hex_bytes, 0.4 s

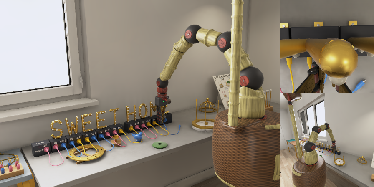R 130 626 1844, -3 100 5, 84 0 55, 10. Base. Camera 671, -1 22 97, 100 3 0

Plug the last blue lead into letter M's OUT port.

7F67FF7FB800800800D45800800800
